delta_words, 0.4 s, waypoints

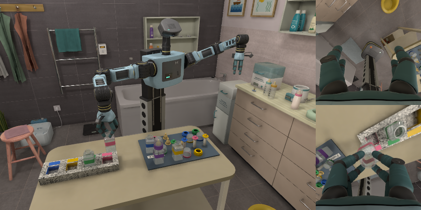R -254 554 853, 1 100 1, -98 1 17, 14, tips 19 -15 130, 19 15 130, -19 15 131, -19 -16 131. L 582 387 1432, 0 100 0, -30 0 -95, 112, tips 19 66 131, 19 -66 131, -19 -66 131, -19 66 131. Base. Camera 757, 0 42 91, 100 0 0

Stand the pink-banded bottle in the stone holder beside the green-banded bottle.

R left 21 down 49 near 12 tipnear 1 cw 2 tipleft 1 close 14t499507498i500489496m500488495r500512496 L right 0 tipaway 0 B500500500
